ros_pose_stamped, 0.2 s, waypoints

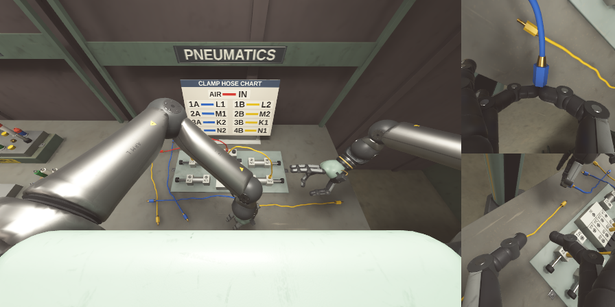R 340 -317 220, -35 64 -68, 60 71 36, 30, tips 0 -24 145, 23 102 129, 0 23 147, -23 102 130. L 263 -74 106, 9 -13 -99, 49 -86 16, 0, tips 0 9 128, 23 -84 142, 0 -6 130, -23 -78 145. Base. Head 0 57. Camera 124 -4 818, 54 0 -84, 0 -100 0
right_pose: {position: {x: 0.3403, y: -0.3174, z: 0.2204}, orientation: {x: -0.252, y: -0.882, z: -0.281, w: 0.281}}
right_gripper: {position: 0.0296}
right_thumb: {thumb_x: 0.0000, thumb_y: -0.0244, thumb_z: 0.1448}
right_index: {index_x: 0.0230, index_y: 0.1025, index_z: 0.1289}
right_middle: {middle_x: 0.0000, middle_y: 0.0229, middle_z: 0.1466}
right_ring: {ring_x: -0.0230, ring_y: 0.1020, ring_z: 0.1296}
left_pose: {position: {x: 0.2629, y: -0.0743, z: 0.1057}, orientation: {x: 0.964, y: 0.255, z: 0.029, w: 0.074}}
left_gripper: {position: 0.0000}
left_thumb: {thumb_x: 0.0000, thumb_y: 0.0093, thumb_z: 0.1280}
left_index: {index_x: 0.0230, index_y: -0.0841, index_z: 0.1424}
left_middle: {middle_x: 0.0000, middle_y: -0.0062, middle_z: 0.1300}
left_ring: {ring_x: -0.0230, ring_y: -0.0782, ring_z: 0.1452}
base: {forward: 0.0000, left: 0.0000, turn_left: 0.000}
head: {pan: 0.000, tilt: 0.999}

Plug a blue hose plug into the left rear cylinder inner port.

right_pose: {position: {x: 0.3402, y: -0.3173, z: 0.2206}, orientation: {x: -0.252, y: -0.882, z: -0.281, w: 0.281}}
right_gripper: {position: 0.0298}
right_thumb: {thumb_x: 0.0000, thumb_y: -0.0241, thumb_z: 0.1445}
right_middle: {middle_x: 0.0000, middle_y: 0.0224, middle_z: 0.1459}
right_ring: {ring_x: -0.0230, ring_y: 0.1022, ring_z: 0.1294}
left_pose: {position: {x: 0.2503, y: -0.0976, z: 0.1211}, orientation: {x: 0.987, y: 0.124, z: 0.056, w: 0.091}}
left_thumb: {thumb_x: 0.0000, thumb_y: -0.0075, thumb_z: 0.1157}
left_index: {index_x: 0.0230, index_y: -0.0808, index_z: 0.1437}
left_middle: {middle_x: 0.0000, middle_y: 0.0207, middle_z: 0.1075}
left_ring: {ring_x: -0.0230, ring_y: -0.0777, ring_z: 0.1454}
base: {forward: 0.0001, left: 0.0001, turn_left: 0.000}
